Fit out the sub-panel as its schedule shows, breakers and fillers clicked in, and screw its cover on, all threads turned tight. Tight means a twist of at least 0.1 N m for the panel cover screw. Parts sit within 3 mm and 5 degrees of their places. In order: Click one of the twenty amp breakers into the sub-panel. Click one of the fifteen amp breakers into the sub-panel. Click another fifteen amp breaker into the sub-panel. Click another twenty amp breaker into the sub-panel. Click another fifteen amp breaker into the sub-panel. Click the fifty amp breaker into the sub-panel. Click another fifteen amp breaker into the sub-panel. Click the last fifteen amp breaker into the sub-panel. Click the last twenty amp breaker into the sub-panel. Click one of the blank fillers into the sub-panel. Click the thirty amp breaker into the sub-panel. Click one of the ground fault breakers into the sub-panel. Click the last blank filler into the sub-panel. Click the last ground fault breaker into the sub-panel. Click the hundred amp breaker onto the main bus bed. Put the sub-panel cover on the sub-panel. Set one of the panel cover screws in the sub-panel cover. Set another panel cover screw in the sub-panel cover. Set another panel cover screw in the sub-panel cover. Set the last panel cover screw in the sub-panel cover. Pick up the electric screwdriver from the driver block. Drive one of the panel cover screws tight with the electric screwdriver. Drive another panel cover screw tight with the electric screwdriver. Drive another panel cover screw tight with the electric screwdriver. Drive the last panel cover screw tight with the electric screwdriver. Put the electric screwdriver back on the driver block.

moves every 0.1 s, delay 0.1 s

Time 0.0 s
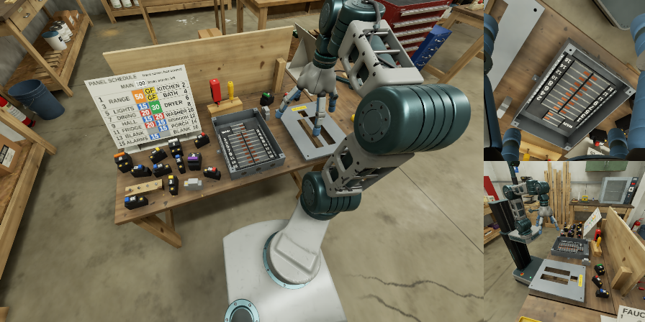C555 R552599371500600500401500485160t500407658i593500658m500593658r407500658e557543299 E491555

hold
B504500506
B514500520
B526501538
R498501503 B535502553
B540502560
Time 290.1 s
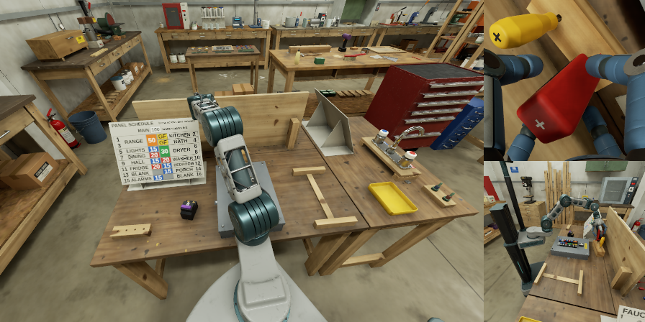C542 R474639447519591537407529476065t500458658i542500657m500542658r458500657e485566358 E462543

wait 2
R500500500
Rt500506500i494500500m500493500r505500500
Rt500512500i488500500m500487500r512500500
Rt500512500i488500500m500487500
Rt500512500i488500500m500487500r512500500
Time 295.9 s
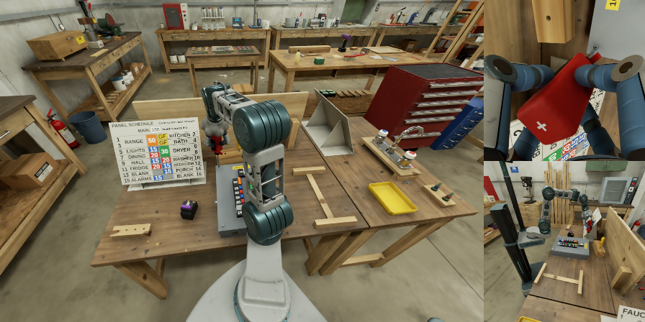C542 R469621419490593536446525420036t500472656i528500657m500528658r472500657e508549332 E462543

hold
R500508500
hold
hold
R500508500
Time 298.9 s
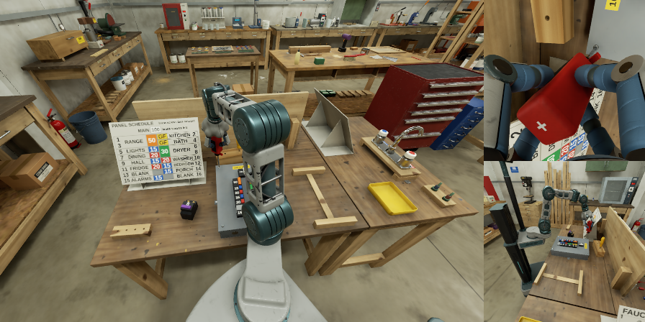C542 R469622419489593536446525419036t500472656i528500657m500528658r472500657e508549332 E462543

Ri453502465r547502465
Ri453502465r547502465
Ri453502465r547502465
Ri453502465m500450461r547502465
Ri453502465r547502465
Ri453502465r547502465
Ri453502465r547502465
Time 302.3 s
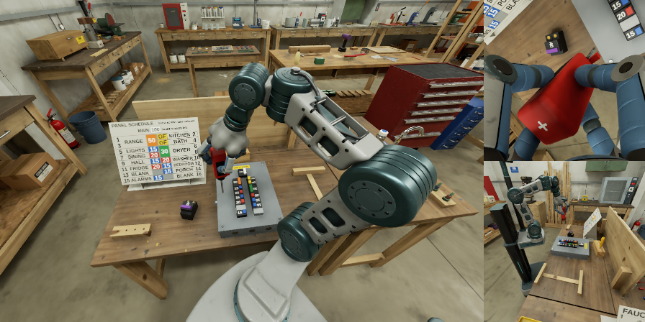C542 R481594350466593517531528409036t500473656i528500657m500528658r472500657e551550293 E462543

R498548469497474500500
R498541477497480500500
R499531484498486500500
R500516492499493500500
R500505497
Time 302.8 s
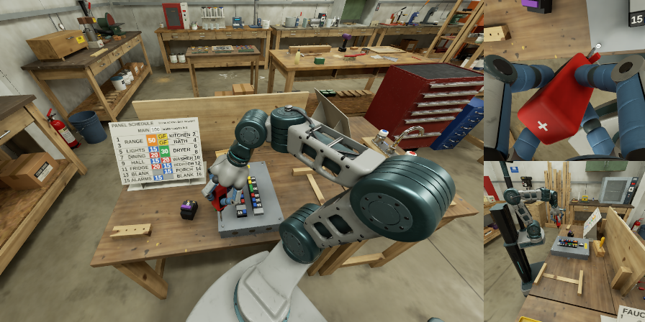C542 R480615337462593501562525425036t500473656i528500657m500528658r472500657e554551288 E462543

hold
hold
hold
R500503500500500499500e502497502
R500508500
R500510499500500499500
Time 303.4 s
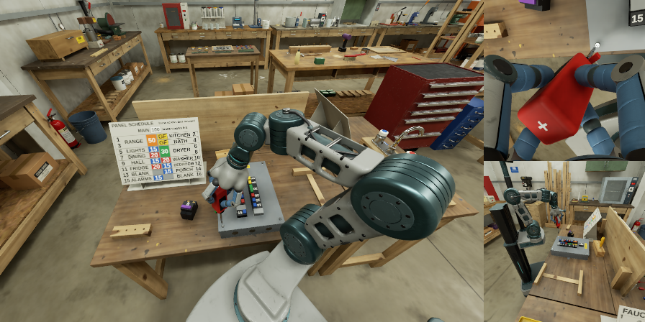C542 R480616336463593500562525426036t500473656i528500657m500528658r472500657e555551289 E462543

R500509500
R500505500
hold
hold
hold
R500500500
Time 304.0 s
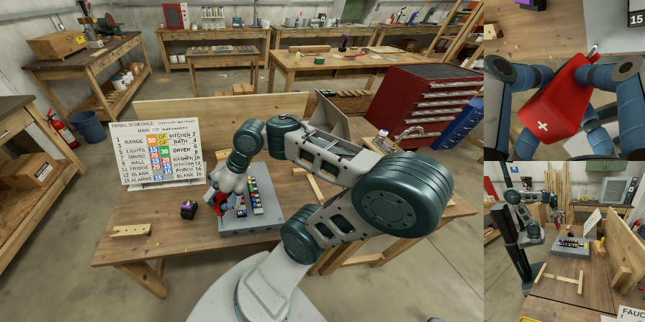C542 R480620336464593500563524426036t500473656i528500657m500528658r472500657e555550289 E462543

R500501500
R500502500
R500504500
R500505500
R500506499
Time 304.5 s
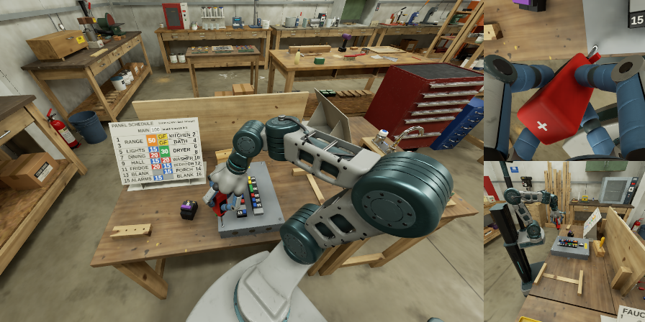C542 R480621337464593500562525426036t500473656i528500657m500528658r472500657e555550290 E462543

R500507500
R500507500
hold
hold
R500507499
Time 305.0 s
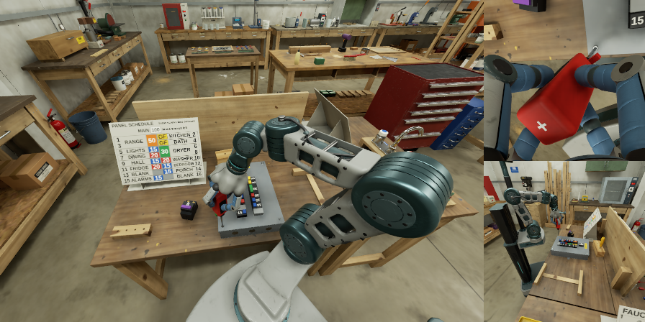C542 R480621337463593500562525426036t500472656i528500657m500528658r472500657e555550290 E462543

hold
R500507500
R500507500
hold
R500507499
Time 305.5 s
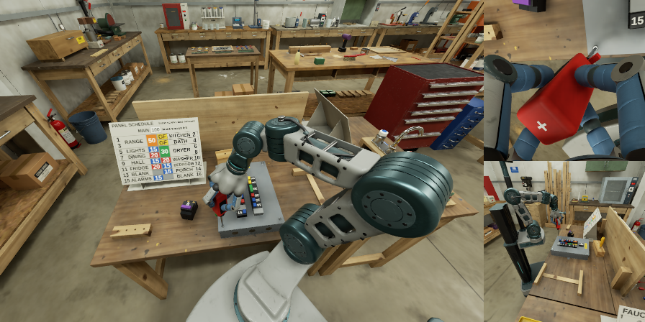C542 R480621337464593500562525426036t500472656i528500657m500528658r472500657e555550290 E462543

hold
hold
R500507500
hold
hold
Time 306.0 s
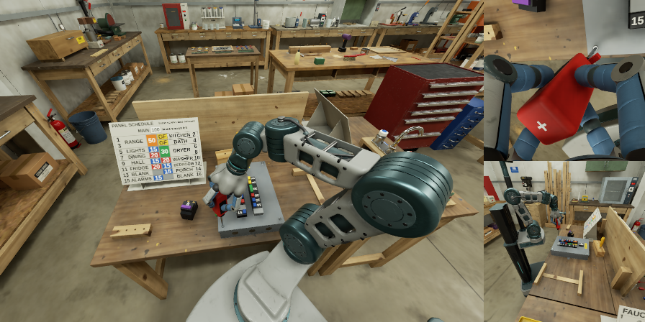C542 R480622337464593500562525426036t500472656i528500657m500528658r472500657e555550290 E462543

R500507499
hold
hold
R500507500
hold
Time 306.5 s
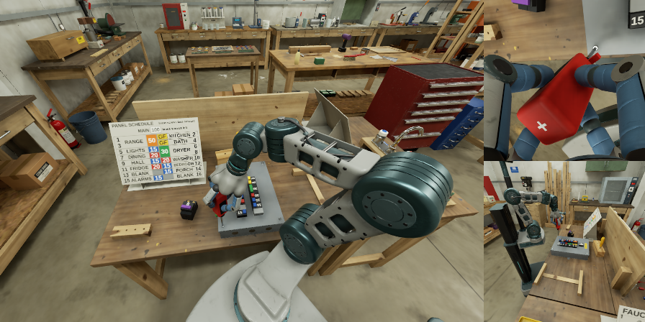C542 R480622337464593500562525426036t500473656i528500657m500528658r472500657e555550290 E462543

hold
hold
hold
R500507499
hold
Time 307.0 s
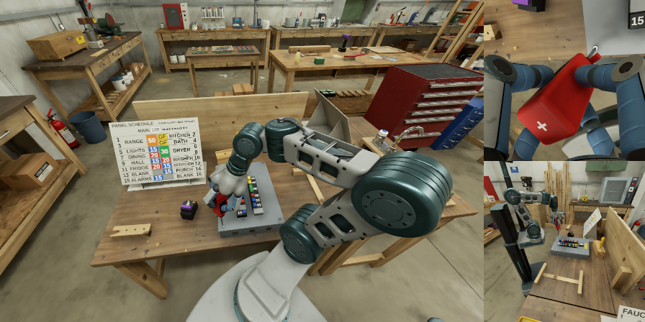C542 R480622337464593500562525426036t500473656i528500657m500528658r472500657e555550290 E462543

hold
R500506500
hold
hold
hold
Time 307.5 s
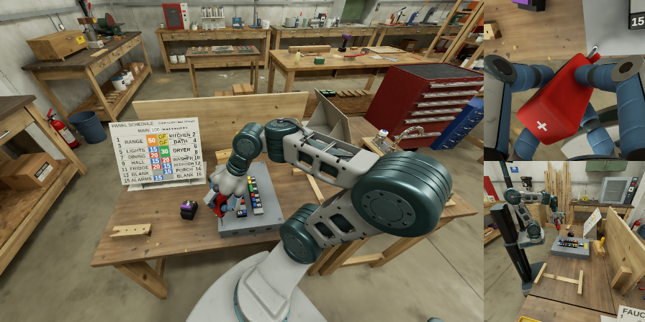C542 R480622337464593500563525427036t500472656i528500657m500528657r472500657e555550290 E462543

hold
hold
hold
hold
hold
hold
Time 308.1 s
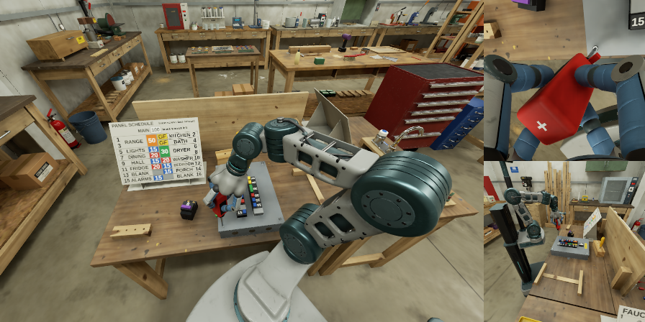C542 R480622337464593500564525427036t500472656i528500657m500528657r472500657e555550290 E462543

hold
hold
R500497500499500499500
R500489500
R500482500500500501500
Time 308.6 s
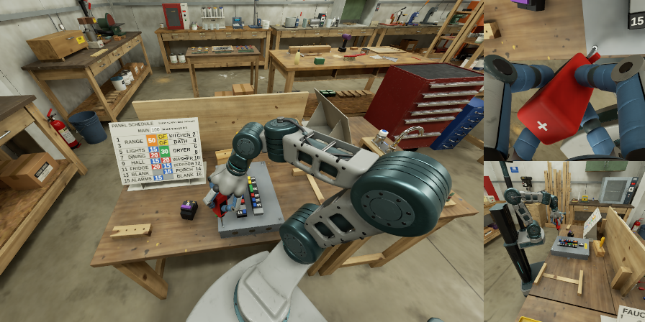C542 R480622336465594499564524427036t500473656i528500657m500528658r472500657e555550290 E462543

R500475500
R502477500500501500500
R502474503500503500500
R508465508500511501500
R516458515501520502500
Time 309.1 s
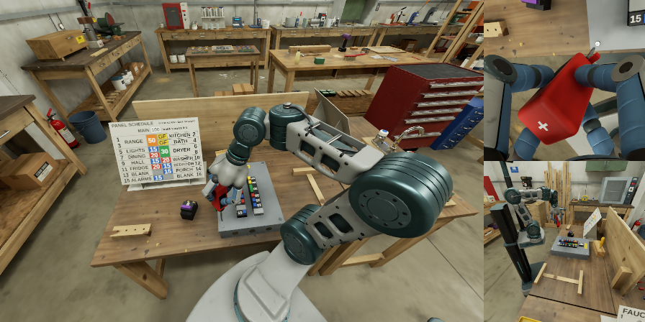C542 R480611337464593500563525426036t500473656i528500657m500528658r472500657e554550289 E462543

R522464522502528503500
R525475525502533504500
R526484526503535504500e512509480
R525488527503535503500
R523492525503532502500
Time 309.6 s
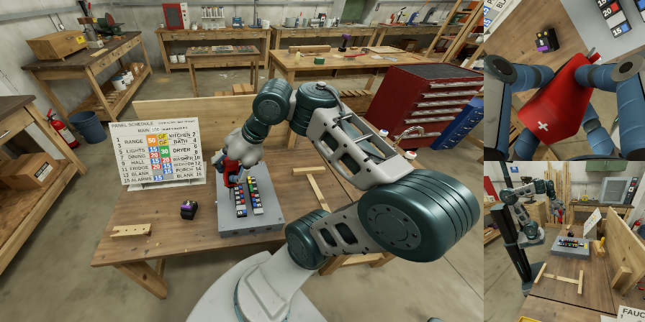C542 R491595349464591522518530406036t500473656i528500657m500528658r472500657e556552281 E462543

R519495523503528502500
R517497521503526502500
R518497522503527501500
R518497525503529501500
R516502527501532502500
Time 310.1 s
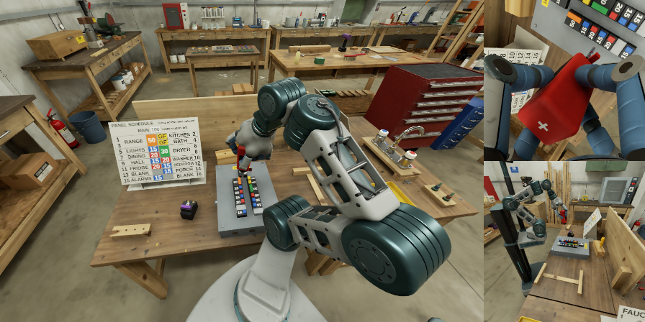C542 R502592361477588542468534412036t500473656i528500657m500528658r472500657e548564275 E462543

R514508528499534504500
R514508517498534504500e435499501
R517505499497533502500e432502496
R518501485497532501500e426502494
R518498480497532500500e423497497
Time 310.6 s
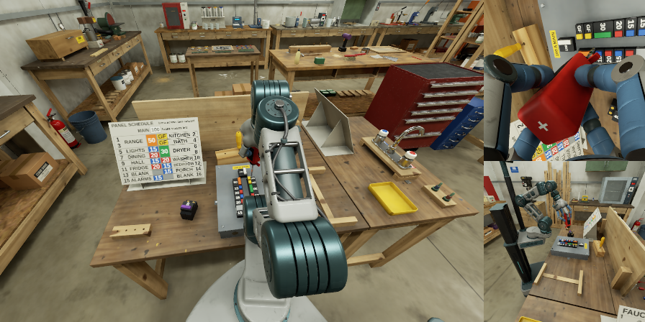C542 R511595371499588547422529444036t500473656i528500657m500528658r472500657e514565273 E462543

R519497480497531500500e425490505
R520497478497531500500e427484511
R522496476497531500500e434479517
R524498474496533500500e449473519
R525501473496535500500e469471519
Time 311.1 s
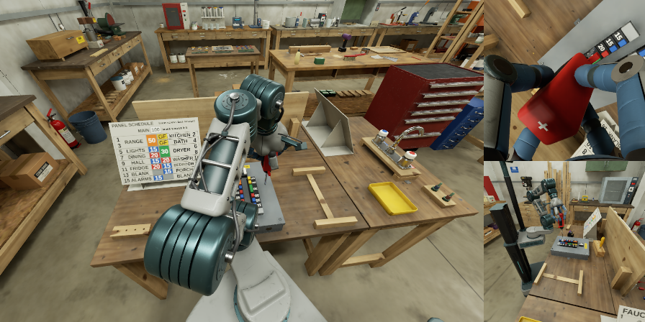C542 R521594361520590538404526488036t500473656i528500657m500528658r472500657e479560276 E462543

R526510473496535500500
R525520474496533501500
R520532480497526501500
R514540486498519501500
R508540490498511500500
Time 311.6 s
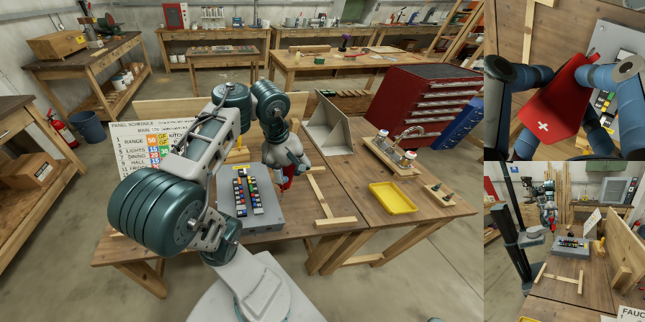C542 R533598347534593517413524543036t500473656i528500657m500528658r472500657e471552284 E462543

R504534494499505500500
R500521498500502500500
hold
hold
hold
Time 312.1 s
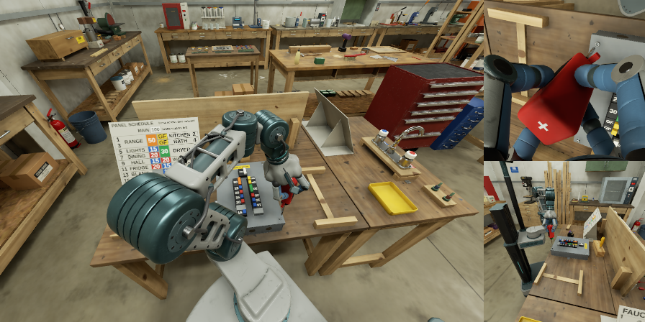C542 R536615344535593510420524555036t500473656i528500657m500528658r472500657e470554283 E462543

hold
R501504500
R501509500499500501500
R501511500
R501509500
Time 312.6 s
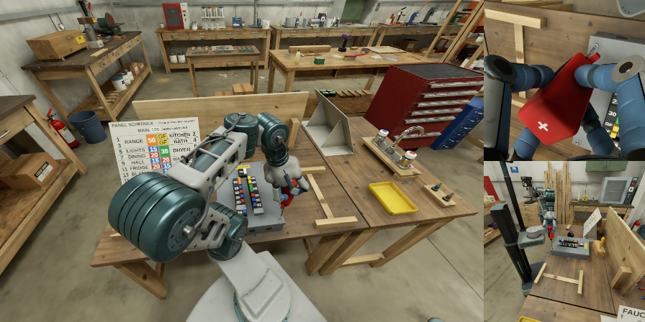C542 R537617344535593509420524555036t500473656i528500657m500528658r472500657e470554283 E462543

R500505499
hold
hold
R500500501
R500502501
R500503500
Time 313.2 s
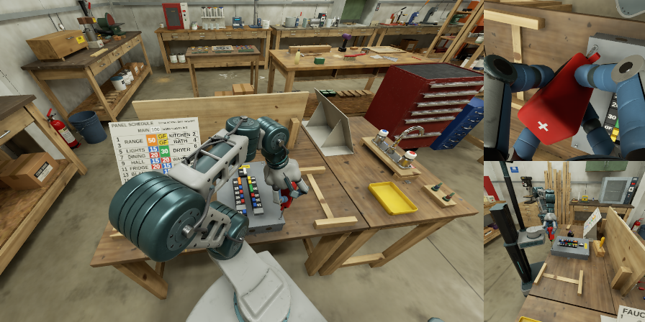C542 R537620344535593509420524555036t500473656i528500657m500528658r472500657e470554284 E462543

R500504500
R500505500
R500507500
hold
R500507500
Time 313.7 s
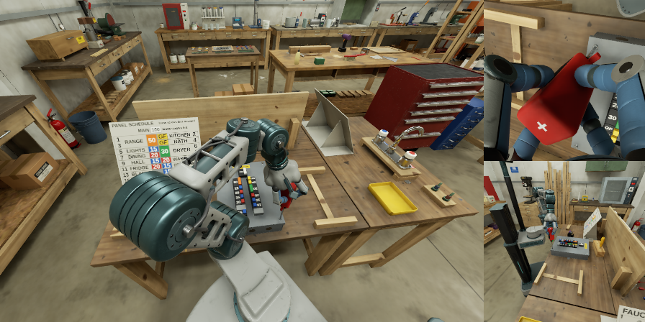C542 R537621344535593510420524555036t500473656i528500657m500528658r472500657e470554284 E462543

hold
R500508500
hold
hold
hold
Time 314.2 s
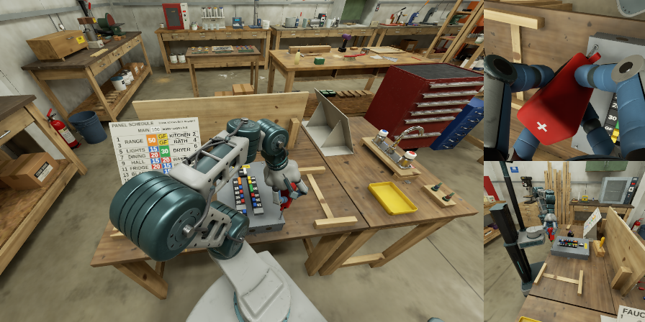C542 R537621345535593510420524555036t500473656i528500657m500528658r472500657e470554284 E462543

hold
hold
R500508500
hold
hold
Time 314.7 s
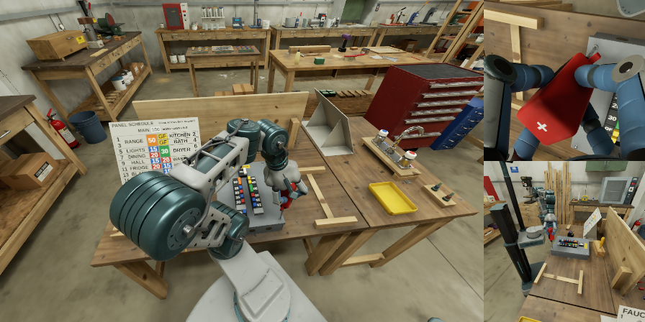C542 R537621345535593510420524555036t500473656i528500657m500528658r472500657e470554284 E462543

hold
hold
R500507499
hold
R500507500
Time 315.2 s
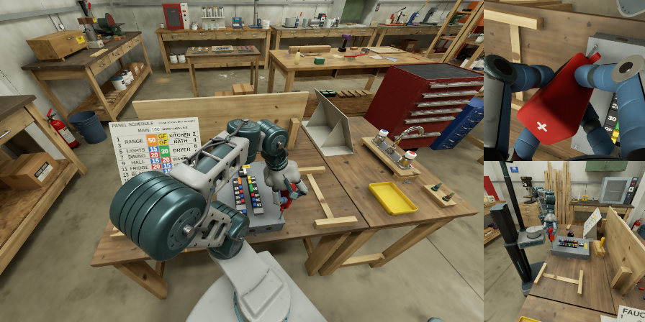C542 R537621344535593510420524555036t500473656i528500657m500528658r472500657e470554284 E462543

R500507500
hold
R500507500
R500507500
hold
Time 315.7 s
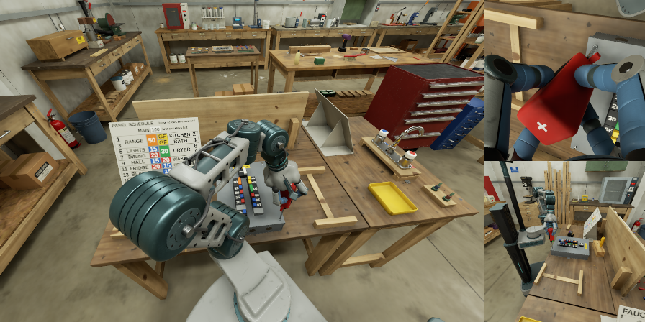C542 R537622345535593510420524555036t500473656i528500657m500528658r472500657e470554284 E462543

hold
R500507500
hold
hold
R500507499
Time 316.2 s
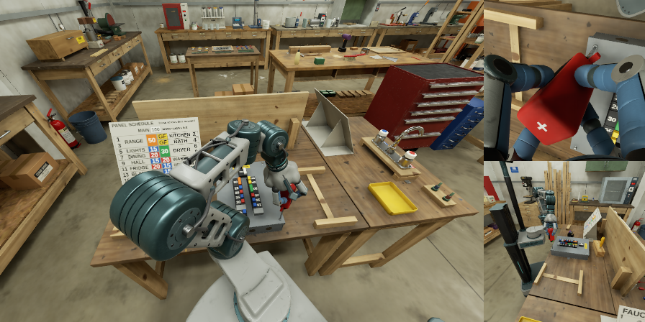C542 R537622345535593509420524555036t500473656i528500657m500528658r472500657e470554284 E462543

hold
hold
hold
hold
hold
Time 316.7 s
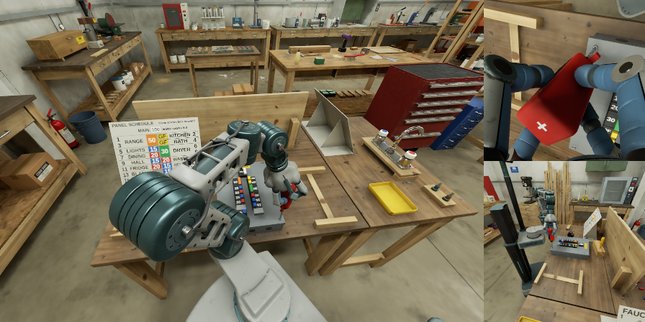C542 R537622344535593510419524554036t500472656i528500657m500528657r472500657e470554284 E462543

hold
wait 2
R500498500500501501500
R500490500
R500483500500501500500
R500477501501500499500
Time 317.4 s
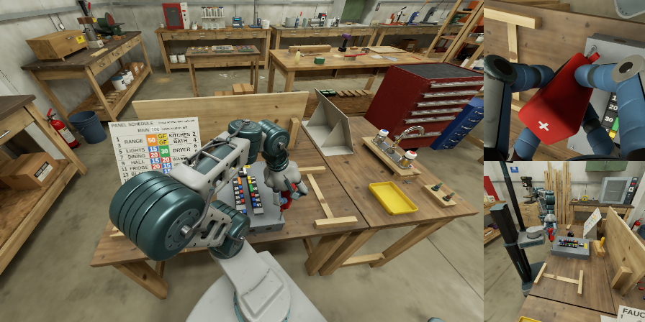C542 R537622344533594509418523553036t500473656i528500657m500528658r472500657e469554284 E462543

R498476503501499499500
R498487511500496500500
R497493528499491500500
R495497543500485500500
R493499554500480500500
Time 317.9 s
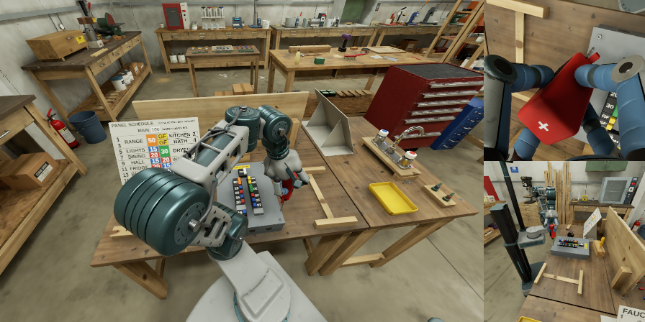C542 R536613350533594512415524548036t500473656i528500657m500528658r472500657e473552286 E462543

R492499558500478500500
R492499560501478500500
R492499561501478500500
R492499561501478500500
R493499561502477500500
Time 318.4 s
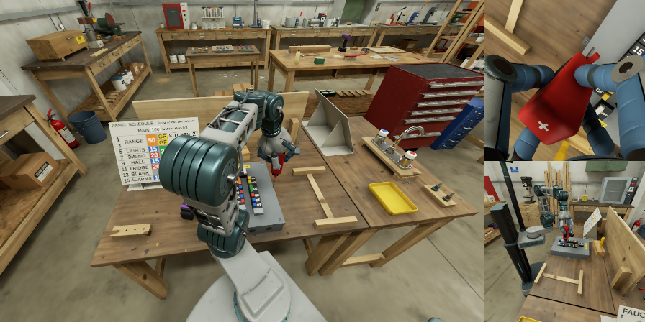C542 R532613380527594523404524513036t500473656i528500657m500528658r472500657e484548301 E462543

R493498561502477500500
R493498560501478500500
R493499559501478500500
R493500555502479500500
R495502543502484500500
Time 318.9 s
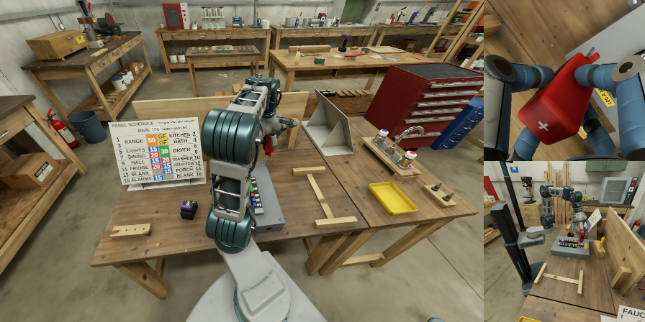C542 R528613412516594532406524475036t500473656i528500657m500528658r472500657e495548323 E462543

R497505528501489501500
R499504514
R501501504501498500500
hold
R500498499501500500500
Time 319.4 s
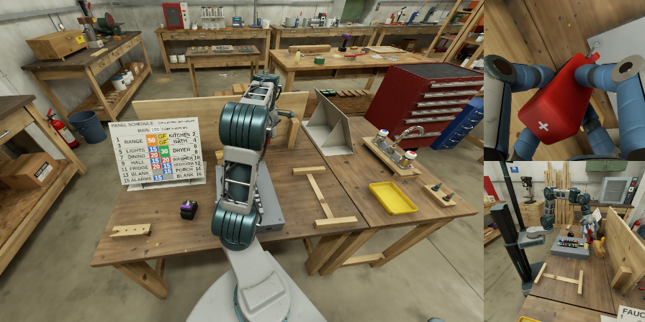C542 R526615426510593535412524459036t500473656i528500657m500528658r472500657e500550334 E462543

hold
hold
R500504500
R500508500499500500500
R500510500
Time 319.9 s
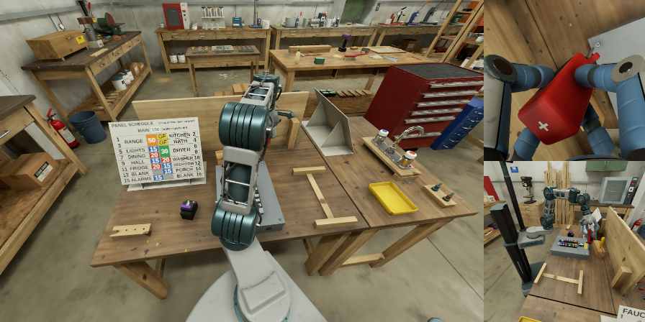C542 R526615426510593535412525459036t500473656i528500657m500528658r472500657e500550334 E462543

R500509501499500501500
R500505500
hold
hold
hold
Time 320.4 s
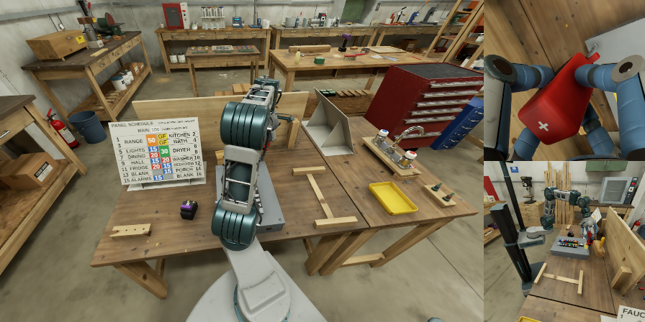C542 R526619426509594534412523459036t500473656i528500657m500528658r472500657e501551335 E462543

hold
R500500500
R500501500
R500503499
R500504499
R500505499
R500508500
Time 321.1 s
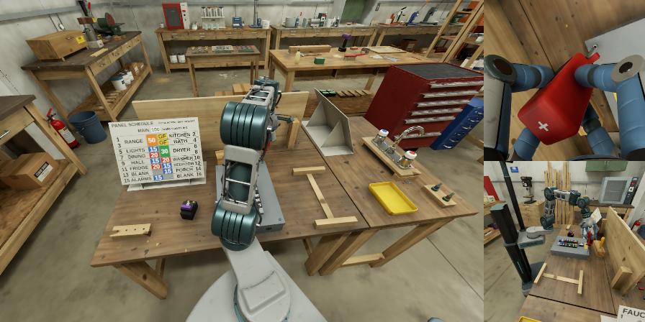C542 R526620426509593534412523459036t500473656i528500657m500528658r472500657e501551335 E462543

R500508500499500500500
R500508500
hold
hold
R499509501
